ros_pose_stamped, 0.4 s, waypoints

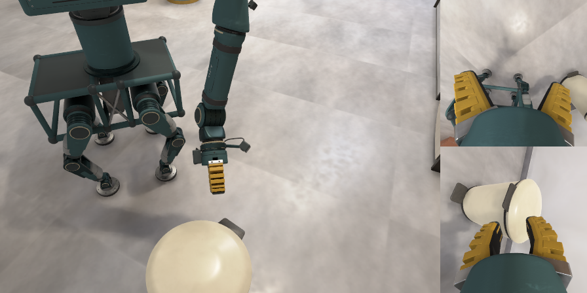R 237 -591 423, -16 -78 -61, -11 -60 80, 42. L 461 -59 550, 0 0 -100, 0 -100 0, 87. Camera 110 -1012 1055, 21 65 -73, 95 -31 0
right_pose: {position: {x: 0.2374, y: -0.5911, z: 0.4232}, orientation: {x: 0.892, y: -0.083, z: -0.047, w: 0.442}}
right_gripper: {position: 0.0418}
left_pose: {position: {x: 0.4611, y: -0.0588, z: 0.5504}, orientation: {x: -1.000, y: 0.000, z: 0.000, w: 0.000}}
left_gripper: {position: 0.0870}

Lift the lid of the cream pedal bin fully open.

right_pose: {position: {x: 0.2602, y: -0.5905, z: 0.4053}, orientation: {x: 0.862, y: -0.096, z: -0.056, w: 0.495}}
right_gripper: {position: 0.0401}
left_pose: {position: {x: 0.4612, y: -0.0588, z: 0.5511}, orientation: {x: -1.000, y: 0.000, z: 0.000, w: 0.000}}
